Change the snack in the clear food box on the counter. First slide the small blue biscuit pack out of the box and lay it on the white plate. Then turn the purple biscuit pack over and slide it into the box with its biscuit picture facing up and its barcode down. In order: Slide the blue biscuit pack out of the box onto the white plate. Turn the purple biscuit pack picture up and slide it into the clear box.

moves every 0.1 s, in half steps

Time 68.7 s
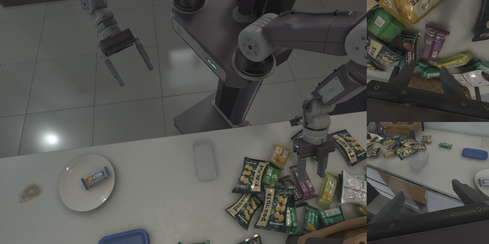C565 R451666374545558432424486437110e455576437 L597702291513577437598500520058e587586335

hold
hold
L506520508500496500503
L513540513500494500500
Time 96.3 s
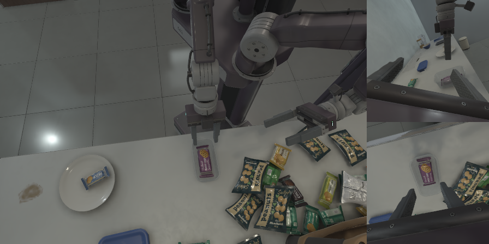C565 R508682320503595469599500511074e502590398 L559663318406509468481564575110e606596349

R498494507502500499540
R498500501500500500521
hold
hold
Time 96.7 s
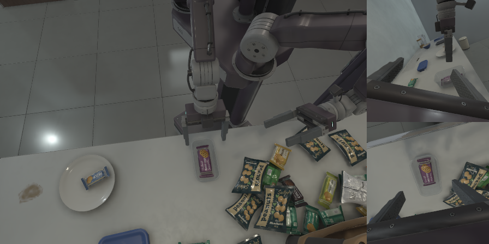C565 R508682320503595469599500511110e502589398 L559663317406509468481564575110e606596349

hold
hold
hold
hold
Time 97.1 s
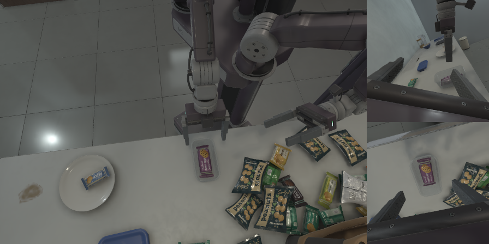C565 R508682320503595469599500511110e502589398 L559663317406509468481564575110e606596349

hold
hold
hold
hold
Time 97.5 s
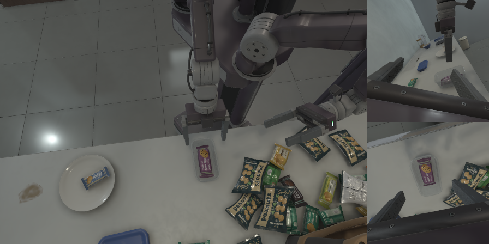C565 R508682320503595469599500511110e502589398 L559663317406509468481564575110e606596349

done
